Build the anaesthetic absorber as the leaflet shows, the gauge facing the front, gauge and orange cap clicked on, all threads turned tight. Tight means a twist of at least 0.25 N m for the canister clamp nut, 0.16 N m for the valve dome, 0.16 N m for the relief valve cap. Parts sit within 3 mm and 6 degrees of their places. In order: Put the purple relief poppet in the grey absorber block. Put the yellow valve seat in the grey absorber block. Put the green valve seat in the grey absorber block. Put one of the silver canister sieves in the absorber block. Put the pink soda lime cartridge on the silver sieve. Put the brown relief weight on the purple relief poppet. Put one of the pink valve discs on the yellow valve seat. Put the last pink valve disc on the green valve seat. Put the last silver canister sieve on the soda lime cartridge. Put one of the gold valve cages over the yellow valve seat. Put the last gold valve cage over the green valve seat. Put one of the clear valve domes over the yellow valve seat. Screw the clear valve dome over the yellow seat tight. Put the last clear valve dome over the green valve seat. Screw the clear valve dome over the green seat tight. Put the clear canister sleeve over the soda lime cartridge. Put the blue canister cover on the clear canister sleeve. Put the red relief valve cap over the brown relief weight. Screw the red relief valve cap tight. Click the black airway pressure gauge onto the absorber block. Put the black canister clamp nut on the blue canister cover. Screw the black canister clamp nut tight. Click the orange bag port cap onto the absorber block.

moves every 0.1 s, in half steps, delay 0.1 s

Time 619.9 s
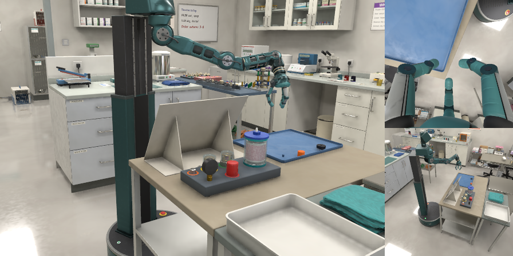C515 R610590694500600499463501593047t500468653i528516652m472516652e539534695

B485499584
B486499583
R498498500 B486499581
B487499579
B487499575
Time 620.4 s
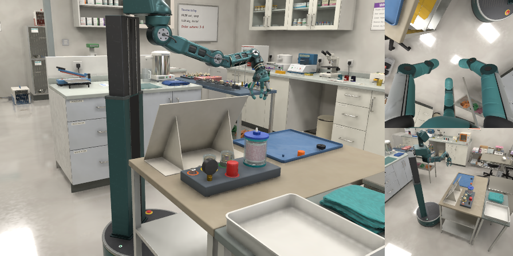C515 R595589748501600500436501577047t500468653i528516652m472516652e528534727

B488499572
B489499567
R500500498 B490499560
B491499554
B492499547
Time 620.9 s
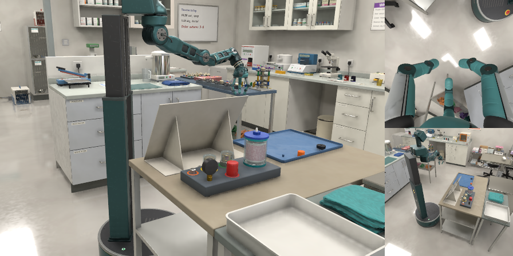C515 R572589787501600500419501559047t500468653i528516652m472516652e510534751

R502500498 B493500539
B494500531
R502500498 B496500524
R502500498 B498500516
R502500496 B499500508
